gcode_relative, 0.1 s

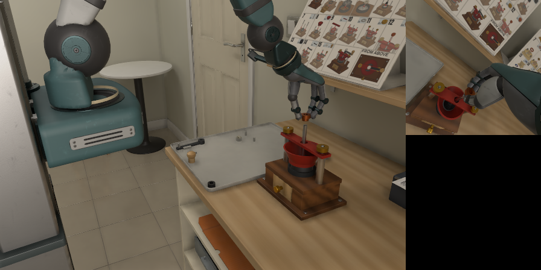R 545 -98 232, 3 -1 -100, 97 -22 4, 18, tips 16 32 124, 24 65 126, 6 65 125. Base. Camera -37 -667 525, 42 81 -40, 88 -48 -4

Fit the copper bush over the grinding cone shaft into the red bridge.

G91 G1 X-0.1 Y0.1 Z-3.1 A0.0 B0.0 C0.0 S3.6
